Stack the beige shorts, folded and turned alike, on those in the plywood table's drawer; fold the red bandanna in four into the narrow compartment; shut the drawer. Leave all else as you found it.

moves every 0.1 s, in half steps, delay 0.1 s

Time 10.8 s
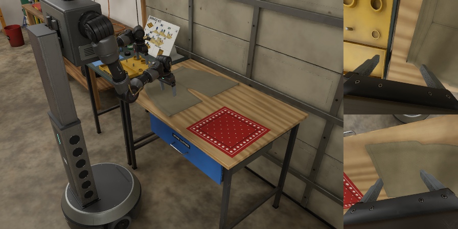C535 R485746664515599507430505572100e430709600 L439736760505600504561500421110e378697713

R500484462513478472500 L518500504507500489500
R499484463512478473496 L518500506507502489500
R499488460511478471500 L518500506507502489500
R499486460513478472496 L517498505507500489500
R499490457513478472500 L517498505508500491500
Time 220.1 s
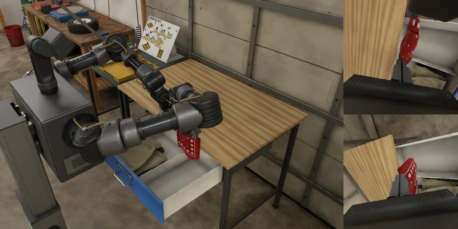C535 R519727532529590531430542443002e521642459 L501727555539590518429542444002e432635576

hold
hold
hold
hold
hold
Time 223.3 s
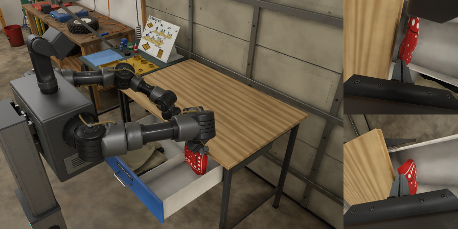C535 R529765542528593524428537442002e518668472 L511765564537592512427537442002e435672576

R486546488496502501500e493524513 L486546488497500500500
R482542486496502501500 L480542488496500501500
R476536483 L476536483496500501500
R473534478497500502500 L473534478494502502500
R471528477497500502500 L473528475
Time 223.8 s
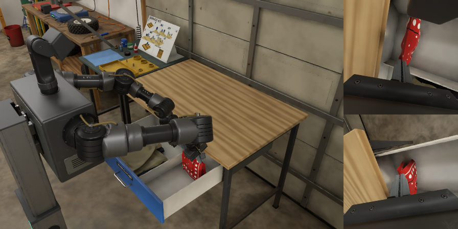C535 R525775538528594521427535442002e517674474 L506775561537593509427535441002e433679577

R473524478496500501500 L473522478497502502500
R478516482496502501500 L475516481497500502500
R482510486 L482510486
R489504493498500501500 L489506493
R496502495
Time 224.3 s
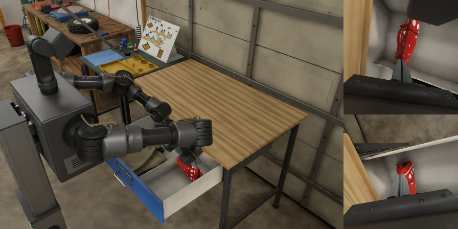C535 R520779534527595519426533441002e517676473 L501779557535593507426532441002e432681579

L500500500
hold
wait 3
R497500500
hold
hold
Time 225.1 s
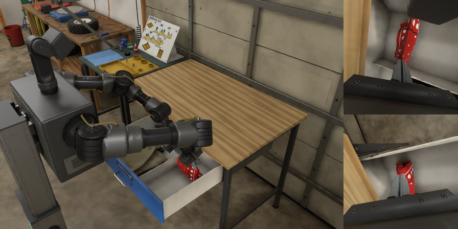C535 R520779534527595519426532441002e517677473 L502779557535593507426532441002e432681579

hold
hold
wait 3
R495504497 L493504495
R488510491 L487510490
R479518483498500501500 L479518483497502500500
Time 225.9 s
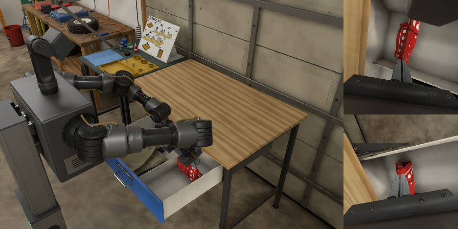C535 R519780533527595519426532441002e517677473 L501779556535593507426532441002e432682579

R475522479497500502500 L475522479
R473524478e499512498 L471526477496502501500e495512504
R473524478497502502500 L471526477497500502500
R470526478 L471526479497500502500
R471526477497500502500 L471526477497500502500
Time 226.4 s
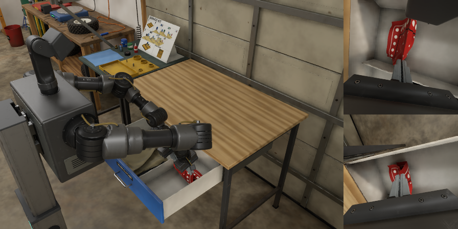C535 R513785528525595517425530441002e516681472 L494785551535594504426530440002e430685580

R471528477497500502500 L471528477
R473528478 L471528477497500502500
R471528477497500502500 L473528478497500502500
R473526478497500502500 L471526479497502502500
R470526478495500504500 L470526478495502504500
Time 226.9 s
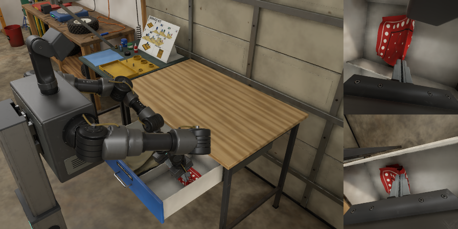C535 R506792523523596514425527440002e515686471 L488792545533594502425527440002e429690580

R470526478495502504500 L470526478495500504500
R474524480495500504500e492514506 L473524478495500504500
R477522480495500504500 L477522480495500504500
R483516485 L483516485
R487510490497502502500 L487512490
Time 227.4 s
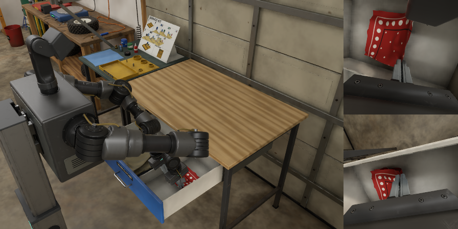C535 R500797518521597511424523439002e514690471 L482797541530595498424523439002e427695580

R492504496 L493504495497502500500
R496502498
hold
hold
L500500500
hold
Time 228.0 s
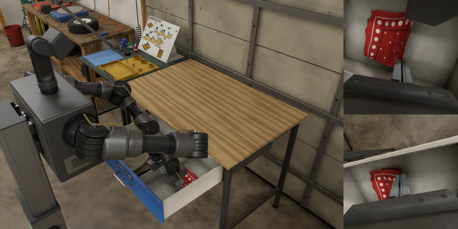C535 R499798517520597510424522439002e513690471 L481798540530595497424522439002e426695580

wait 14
L499500498
R496502498 L496504498
R495506497 L495506497
R493510495 L493508495
R493510495497498500500 L493510495500498503500
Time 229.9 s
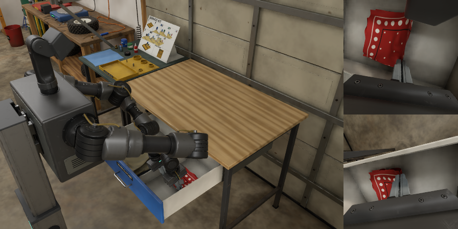C535 R499799517520597510424522439002e513691471 L480799540531595497424522439002e426696580

R493510495 L492510493
R493510495 L492510493
R492510493498500501500 L492510493498500501500e502502496
R492510493 L492510493
R492510493 L493508495
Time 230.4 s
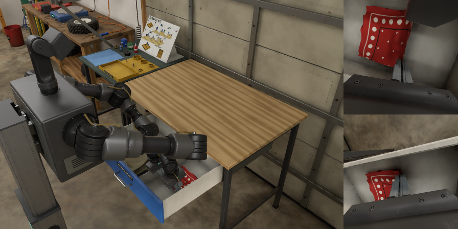C535 R497801516520598508424521438002e512693472 L479801538529596497424521439002e426697579

R492510493498500501500 L493508495498500501500
R492510493 L493510495
R493508495 L493508495498500501500
R496506495 L495506497
hold
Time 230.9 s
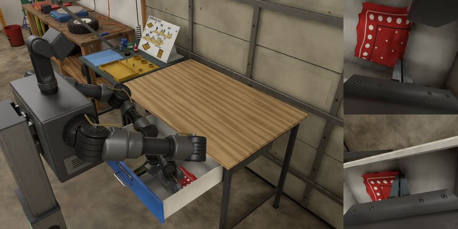C535 R495804514519598508424520438002e512695471 L477803537528596496424520438002e425699578

L499502498
hold
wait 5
R497500500498500501510 L497498500498500501510
R496498498497500502514 L495498497498500501514
R493498498 L492498496498500501500
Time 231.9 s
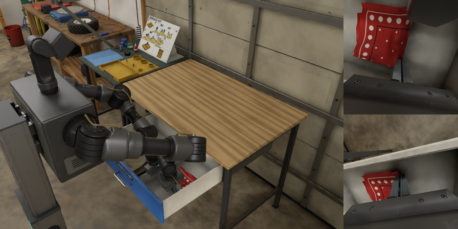C535 R495804514519598507424519438002e512695472 L477804537528596495424519438011e425699578

R495498497500502503518 L493498495498502501509
R493498495500502503500 L495498497
L498498497498500501500
R496498498498500501500
hold
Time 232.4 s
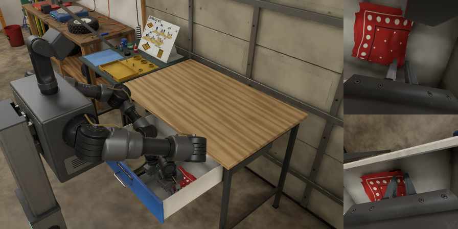C535 R494803513517598506423517439020e512695471 L476803536527596494423517438020e425699579

L498500501
R500498500500500500504 L498498501500500500504
R500494500 L500494500
R500490500 L500488500
R500484500 L500482500500500503500
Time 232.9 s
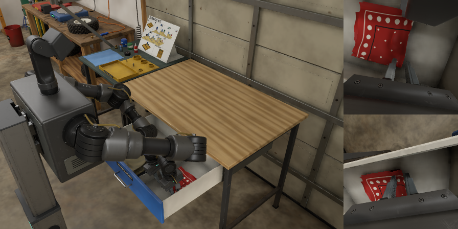C535 R494802513517598506423517438024e512694471 L475802536527596494423517438024e425698579

R500478500 L498478501
R500474500498500501500 L500474500
R499472498e508476504 L499474498
R500472500500500503500 L499472498500500503500
R499472498 L500472500
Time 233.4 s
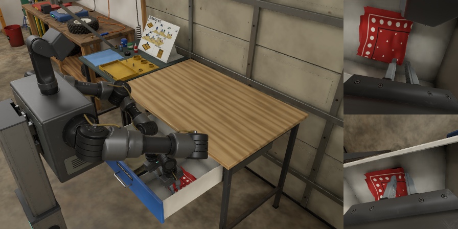C535 R494796513516599506423516438024e514690471 L475797536525597494423516438024e426695581

R502468499 L501466502
R503462500501500502500 L500462503501500502500e509468508
R506454501504498502500 L502454506504500502500e512460506
R507450502 L502450506e512458506
R508448501504500502500 L502448506504500502500
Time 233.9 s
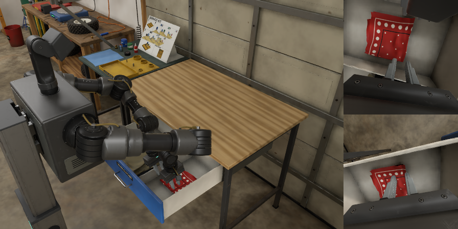C535 R495787513515599508423516438024e517683469 L476787537524597495423516438024e428687583

R507450502504500502500 L502450506504500502500
R506452501 L502452506
R506456501 L502456506503500500500
R504464499501500502500 L502466506503498500500
R503474500 L501474504
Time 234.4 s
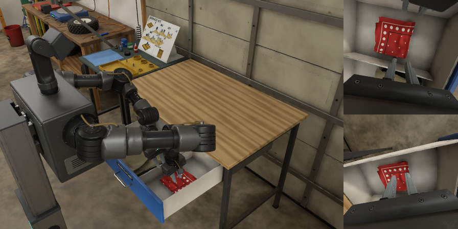C535 R496776513514599510423517438024e519675466 L476776538524597498423517438024e430679585

L500486500501500502500
L500494500
hold
hold
R493488498502500499497 L495490507500500500503
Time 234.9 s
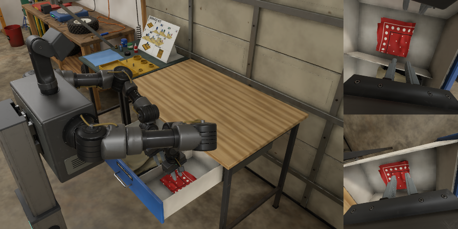C535 R496774513513599510423517438024e520674465 L476774538523597498423517439024e430678584

R485476494502500499491e502480503 L490478516503500500510
R473462488503500498500e504472505 L483462526
R459456484503498498495e500470513 L476452534503498500507
R447462481 L471448541503498500500
R440474479503500498500 L471448543503498500508
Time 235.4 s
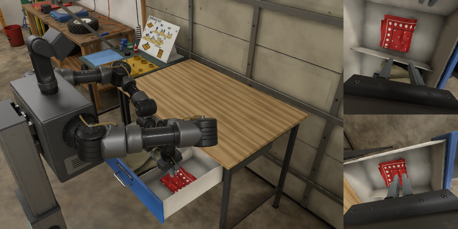C535 R489766510515598513424519438010e520669467 L472766544523597500423518438041e428671591

R434488478 L469452545504500502500
R431494478500500497497 L467456546504500502506e478454537
R431496480500500497500e469502578 L466458547
R431496480500500497495e460486595 L464462548503500500505
R431498480502500499500e448486599 L461464551
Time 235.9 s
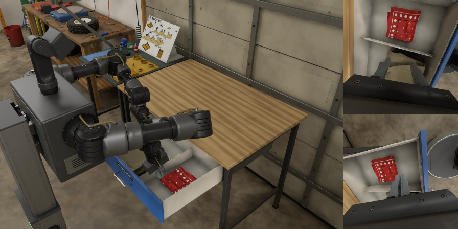C535 R473765505517598514424522439000e514669482 L464755555523597503423519439060e421661601

R431498480502500499500e436490606 L460466549504498502505
R430504479502500499500e422498615 L460468552
R431508480e398494623 L460468549504500502505
R434516481500500497500 L460470552
R436522484500500497500 L457472552501500502505
